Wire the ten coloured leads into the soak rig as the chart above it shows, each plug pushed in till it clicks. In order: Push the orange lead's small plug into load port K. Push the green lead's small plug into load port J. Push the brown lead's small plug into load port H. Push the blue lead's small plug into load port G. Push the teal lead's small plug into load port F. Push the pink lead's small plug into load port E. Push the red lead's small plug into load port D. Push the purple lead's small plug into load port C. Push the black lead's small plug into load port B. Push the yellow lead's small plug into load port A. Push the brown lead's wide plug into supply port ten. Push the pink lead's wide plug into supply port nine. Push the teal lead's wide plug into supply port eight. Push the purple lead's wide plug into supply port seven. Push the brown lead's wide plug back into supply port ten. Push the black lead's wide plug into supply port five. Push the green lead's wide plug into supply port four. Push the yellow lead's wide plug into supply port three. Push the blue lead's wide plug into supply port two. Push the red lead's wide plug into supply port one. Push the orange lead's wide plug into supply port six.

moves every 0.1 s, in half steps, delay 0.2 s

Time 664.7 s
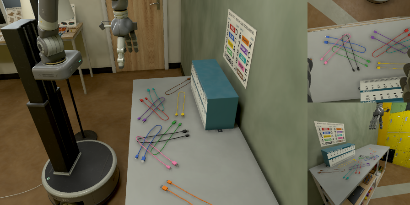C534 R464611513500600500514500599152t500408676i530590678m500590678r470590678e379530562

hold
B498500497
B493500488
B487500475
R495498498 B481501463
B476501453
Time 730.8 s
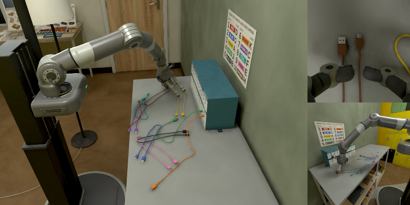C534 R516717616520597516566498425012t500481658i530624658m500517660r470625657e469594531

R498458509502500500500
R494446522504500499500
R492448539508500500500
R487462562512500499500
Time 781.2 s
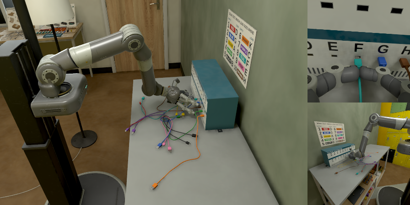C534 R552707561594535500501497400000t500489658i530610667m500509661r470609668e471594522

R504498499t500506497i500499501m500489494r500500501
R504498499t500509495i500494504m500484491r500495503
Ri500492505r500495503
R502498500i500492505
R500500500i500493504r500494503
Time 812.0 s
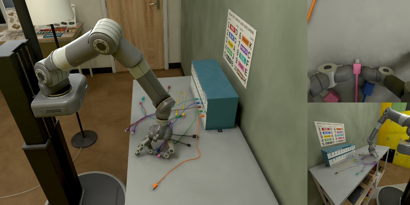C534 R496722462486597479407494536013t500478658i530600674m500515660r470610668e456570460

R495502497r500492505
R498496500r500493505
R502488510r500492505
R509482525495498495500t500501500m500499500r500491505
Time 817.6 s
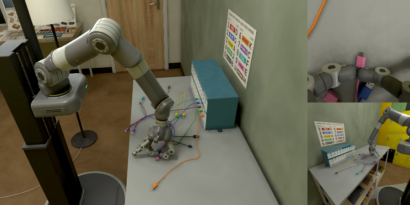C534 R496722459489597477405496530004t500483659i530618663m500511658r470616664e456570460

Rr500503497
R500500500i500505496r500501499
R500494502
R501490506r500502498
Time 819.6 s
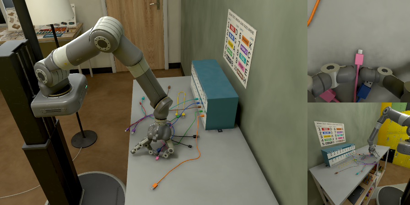C534 R496723462490597476405498531005t500483657i530623658m500512659r470623659e457569463

Rm500504502
Rt500502501m500498501
Rt500504501m500495500
Rt500504501
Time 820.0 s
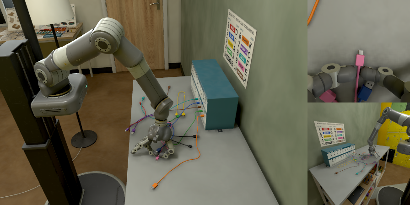C534 R496723462490597476405498531006t500484657i530624657m500513660r470625657e457570463

Rt500504501m500496500
Rt500504500
Rt500499500m500499500
Rt500503498i500498502m500492496r500497503
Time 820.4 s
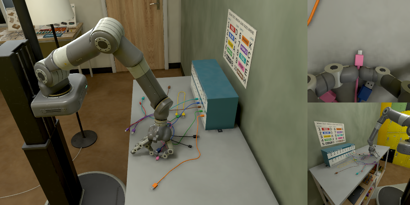C534 R496723462490597476405498531000t500488658i530624657m500509660r470625656e457570463

Rt500509494i500493506m500483489r500493506
Rt500514491m500476484
R498498500i500492506r500493506
R498492500i500492506r500493506
R500484500t500515490i500492506r500492506
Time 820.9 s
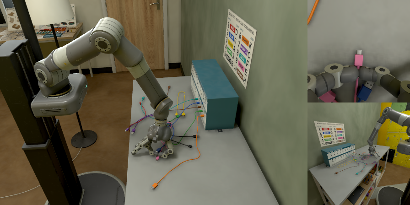C534 R496723462490597476405497531000t500488657i530619662m500508660r470624658e457570463

R500476500t500513492i500492505m500479486r500492506
R500482500t500511494i500492505m500483489r500492506
Rt500508496i500492505m500487493r500492505
R500500500i500492505m500487492r500492505
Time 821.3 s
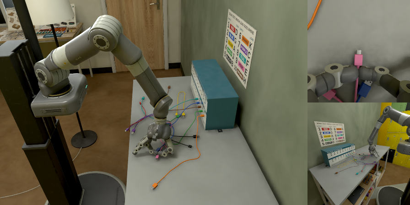C534 R496720462490597476405498531000t500488658i530610668m500508661r470615665e455567463

Ri500492504r500492505
Ri500495502r500492505
R500492500i500497501r500492504
R501472504498494500500t500508495i500497501
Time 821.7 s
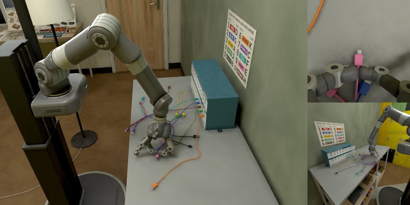C534 R496719462490597476405498531000t500488658i530600674m500508661r470606671e455567463

R503454514496486501500r500496502e481470508
R510444535494478501500r500496502
R515444550493472504500t500509495m500485491
R519452568493466504500t500511494m500483489
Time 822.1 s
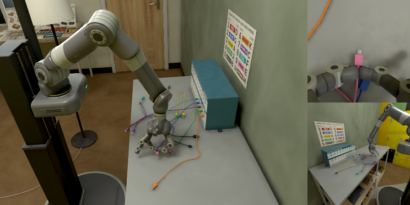C534 R496713463491596474403498526000t500488658i530596676m500508661r470598675e453563464

R523464579490466502500t500512492m500481487r500499500
R524474583490466502500t500514491m500478485
R524482585490464502500m500477484
R524484583490464500500m500478485
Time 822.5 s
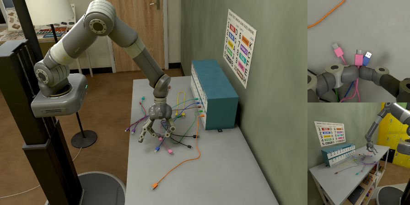C534 R500703477497594467400498502000t500488659i530595676m500508661r470595677e452556474

R522486581491466498500t500515490m500476483e512502546
R522490581491466498500t500516489m500474481e511506543
R521492577491466498500e512508546
R521494577491466498500e510506547
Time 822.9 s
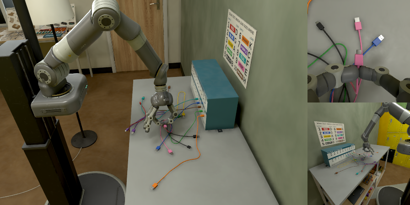C534 R506699495507592461403496475000t500488659i530595676m500508662r470594676e454556486

R520496575491466496500e510508545
R520498573493464495500
R520498573493464495500
R520498573492466493500
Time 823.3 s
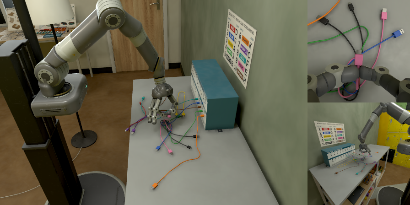C534 R511697512519588458413495451000t500488659i530595676m500508662r470594676e457558496

R520498573492466493500
R520496575494464493500
R521496577494464493500e505512532
R521494579494466493500e506516529
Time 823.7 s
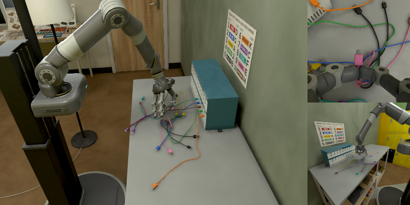C534 R516697529534585460429494429000t500488659i530595676m500508662r470594676e458561506

R524494583494466491500e505514532
R525492587496464491500e505514532
R525492589496464493500e504516530
R531494585498466490500e506520527
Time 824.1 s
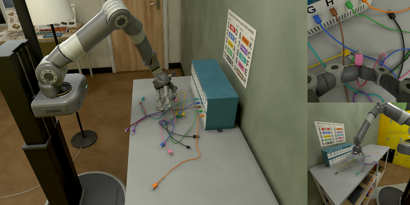C534 R521695547548581467451494413000t500488659i530595676m500508662r470594676e460564513

R539502577498466490500
R550518559498468492500
R559530536500472492500
R559538516501480494500
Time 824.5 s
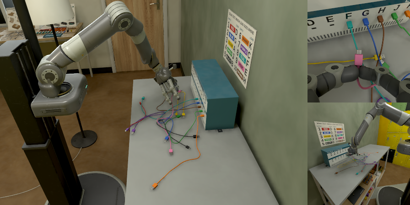C534 R528695566560577479475493403000t500488659i530595676m500508662r470594676e461569519

R552540503501486496500
R543534499502490498500e522540487
R530526498
R516514497
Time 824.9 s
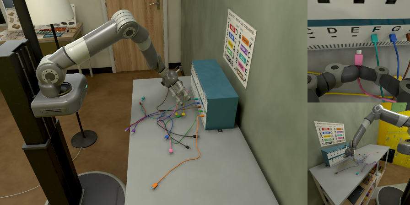C534 R541702572566574488490492401000t500488659i530595676m500508662r470594676e466578520

Rt500514491i500499501m500477484r500499500
Rt500511493i500496502m500482488r500497501
Rt500508495m500486491
Ri500499500r500499501
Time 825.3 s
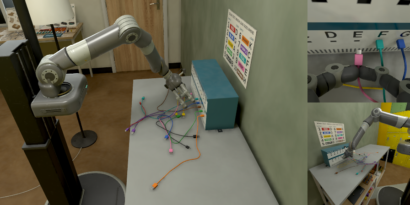C534 R545706572567574489492493401000t500488659i530595676m500508662r470594676e468582519

Rm500487492
R504502499t500506496i500502499m500489494r500501500
R510504498t500505497m500491495
R514506497i500503499m500493496r500502499
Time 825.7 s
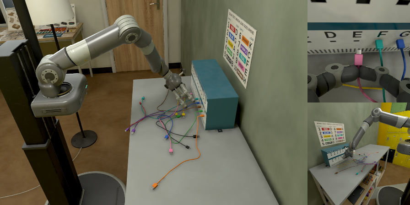C534 R545706572567574490492493401000t500488659i530592677m500508662r470593677e468582519

R514506497t500504498i500506498m500494496r500505497
R514506497t500503498i500509496r500509496
R514504497i500510495m500494497r500510495
R510504498i500509495r500509495
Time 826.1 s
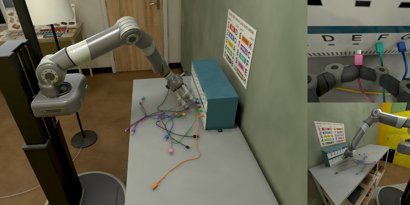C534 R548707571566574489492493401000t500488659i530596676m500508662r470595676e469584519

R505504497i500507496r500507496
R503502497i500504497r500505497
Ri500503498
Rr500502499
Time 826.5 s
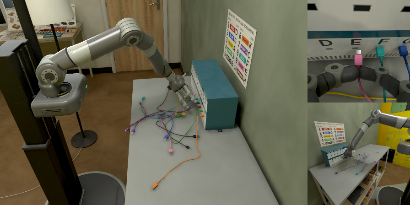C534 R550708571567574489492493401000t500488659i530607670m500508662r470607670e470586519

hold
hold
R503504503
R506508507
R506510507
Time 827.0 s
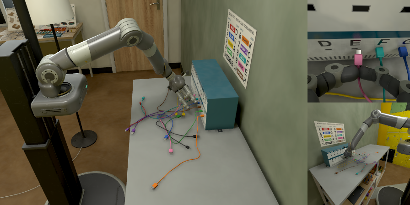C534 R550708571567574490492493401000t500488659i530610668m500508662r470610668e470586519

R505508505
R505506503
R504506501
R504504501
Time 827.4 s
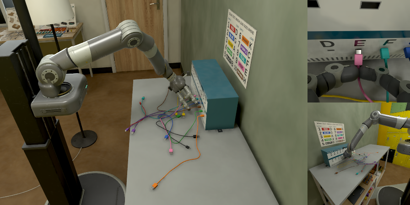C534 R551710572566574489492493401000t500488659i530610668m500508662r470610668e470588520

R504500499
R504498499
R504496499502498498500
R503496497501496487500
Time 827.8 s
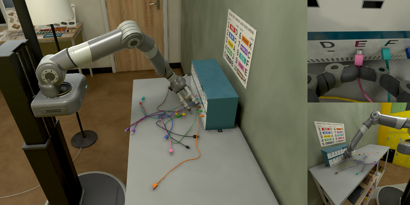C534 R552711572567574489492493401000t500488659i530610668m500508662r470610668e470589520

R501496496500496480500
R502494498501494475500
R502494498500494473500
R503492495500494473500e505516503
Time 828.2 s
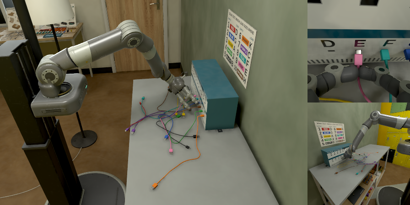C534 R552710572574567492494494400000t500488659i530610668m500508662r470610668e470589521

R505492497501494475500
R507490496503494475500
R507488496502494473500
R510488498500494473500
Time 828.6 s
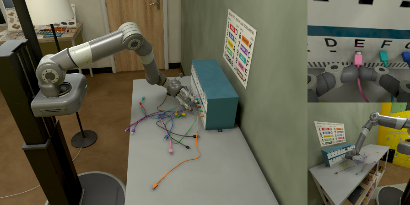C534 R551709572585552496498495400000t500488659i530610668m500508662r470610668e471591522

R510488498500494473500
R508492498
R508496500501500494500
hold
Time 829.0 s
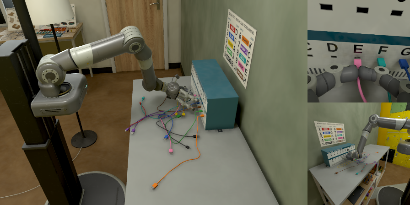C534 R552707572593536500501496400000t500488659i530610668m500508661r470610668e471596524

hold
R510498500
R512498499
R516496499
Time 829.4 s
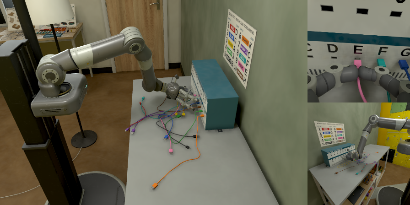C534 R552706572594535500501496400000t500488659i530610668m500508661r470610668e471597524

R518496498
R518498498
R520498498
R522496497
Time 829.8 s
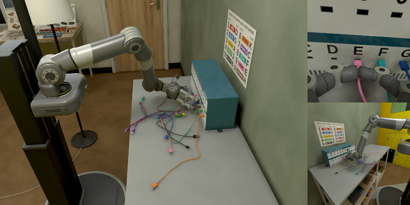C534 R553706572594535500501497400000t500488658i530610668m500508661r470610668e471597524

R522496497
R518498496
hold
hold
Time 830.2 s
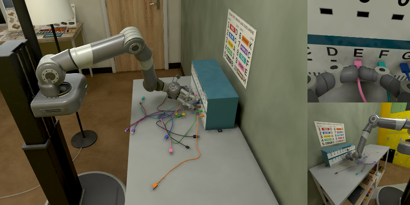C534 R554706572594535500501496400000t500488658i530610668m500508660r470610668e472597524

R511500496
R507500496i500500499r500500499
R503500497t500501499i500504497m500498498r500504497
R499500496t500497499i500510492m500504499r500510492
R495500497t500494500i500512491m500508500r500512491
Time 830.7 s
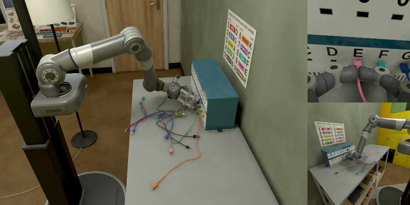C534 R554706572594534500501496400000t500488658i530610668m500508661r470610668e472597524

R491500496500500502500t500494500i500510492m500509500r500510492
R477498499500500510500t500495500i500506495m500508500r500506495
R465498497499500523500t500498500i500503497m500506501r500504496
R459494499500502531500r500504497
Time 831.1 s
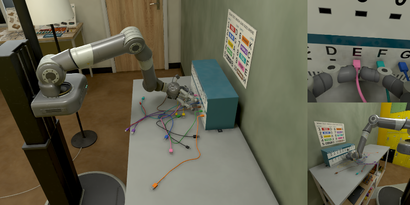C534 R553706571594535500501497400006t500483658i530621660m500513660r470621660e472596524

R459490499499502535500m500500501
R465488497498500537500i500501500m500499500
R471480498498500539500
R475460499500496539500e474430465
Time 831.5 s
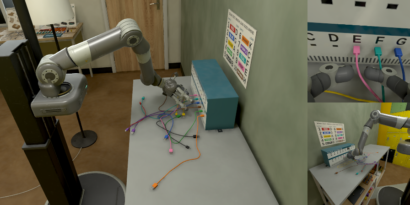C534 R544705571585553499501496400014t500481658i530624657m500518661r470625656e469585521

R475442499500490537500e468422458
R467436497498480529500e464424457
R456440497496472521500e462430455
R448458495497468515500r500503497
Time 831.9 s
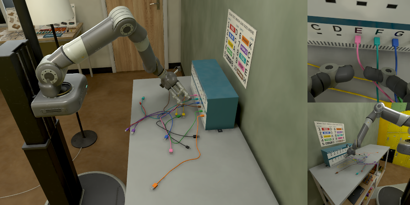C534 R538698571567574502507497400013t500481658i530625657m500518660r470624658e463570513

R443474494496466511500
R441484494496464509500r500503497
R440490495498464509500r500504496
R438494495497466507500
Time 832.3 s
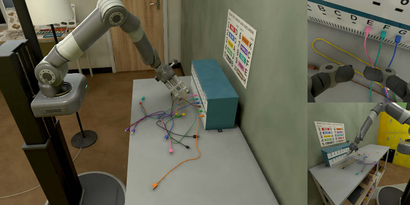C534 R526688570555582515531497405013t500481658i530625657m500517660r470623658e456557504

R439496493497464505500r500501499
R440498495497464505500r500499501e482482471
R442500496497464505500r500498502
R444500496497464505500r500498502
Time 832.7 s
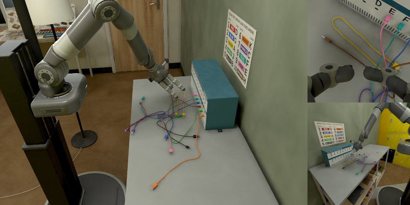C534 R512686569546585528557496418013t500481658i530625657m500517660r470627654e450550497

R444500496497464507500
R444502496497462505500
R446502497497462505500
R450504496495464505500
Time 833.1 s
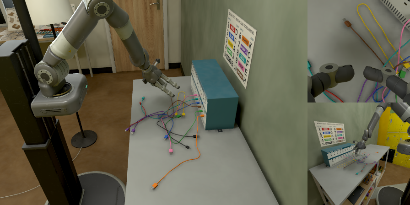C534 R499686569534587537577497437013t500481658i530625657m500517660r470625656e446546494

R453504498495464503500
R453506498493464504500
R454506498493464504500
R457506499493464504500
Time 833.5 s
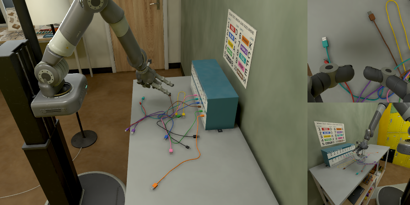C534 R487687569520589541592497462013t500481658i530625657m500517660r470625657e440542499

R459510499493464504500
R463512500492464502500
R467516501492464502500
R472526502490464502500
